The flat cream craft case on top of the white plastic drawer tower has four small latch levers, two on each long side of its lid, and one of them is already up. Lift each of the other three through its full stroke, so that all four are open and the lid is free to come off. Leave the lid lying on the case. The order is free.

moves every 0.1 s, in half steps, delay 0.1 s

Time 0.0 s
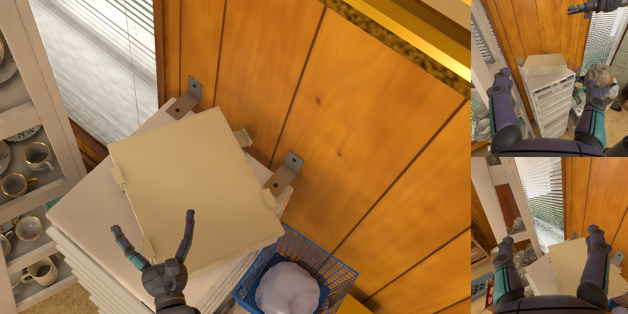C562 R492673310475507597597506524083t500450596i508549597m492549597e510663214 L385696293592507539537514408083t500550596i508451597m492451597e307670244

hold
Re502506499
Re504518499
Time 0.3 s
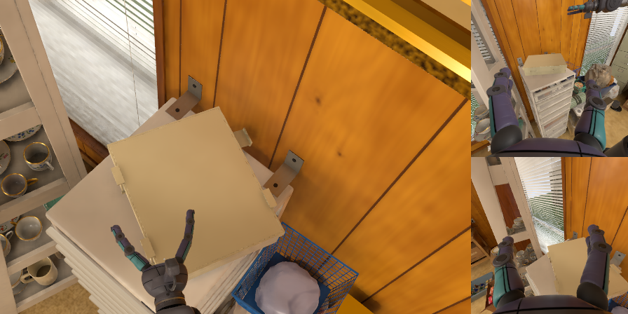C562 R492673310475507597597506524083t500450596i508549597m492549597e510663214 L385696293592507539537514408083t500550596i508451597m492451597e307670244

hold
Re503510500
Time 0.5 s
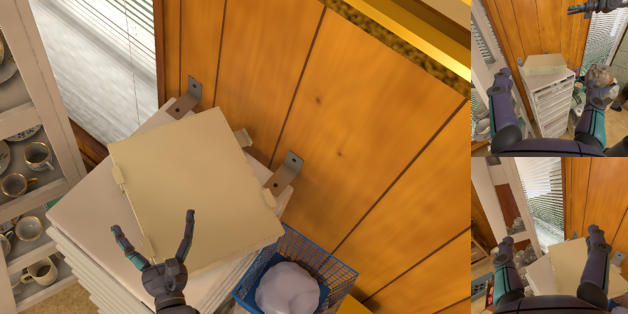C562 R492673310475507597597506524083t500450596i508549597m492549597e510664214 L385697293592507539537514408083t500550596i508451597m492451597e307670244

hold
Re503508500
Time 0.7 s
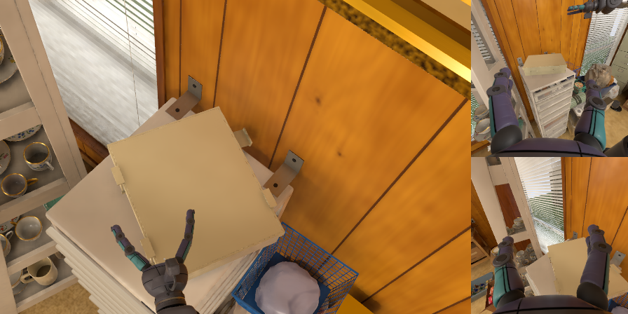C562 R492673310475507597597506524083t500450596i508549597m492549597e510665214 L385697293592507539537514408083t500550596i508451597m492451597e307670244

hold
hold
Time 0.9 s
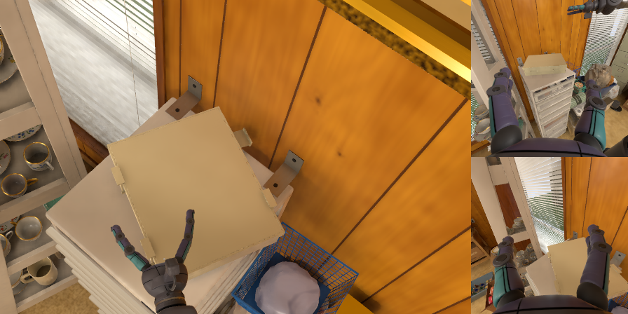C562 R492673310475507597597506524083t500450596i508549597m492549597e511666214 L385697293592507539537514408083t500550596i508451597m492451597e307670244

hold
Re502502499
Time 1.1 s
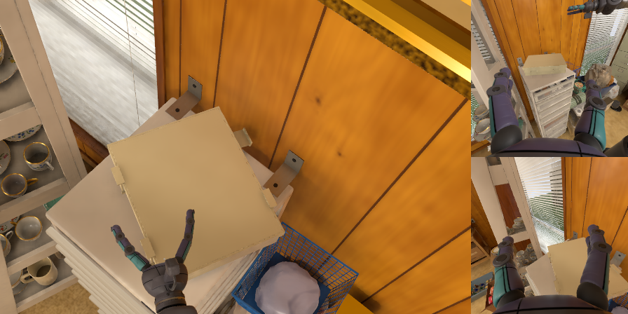C562 R492673310475507597597506524083t500450596i508549597m492549597e511666214 L385697293592507539537514408083t500550596i508451597m492451597e307670244

hold
Re502502499
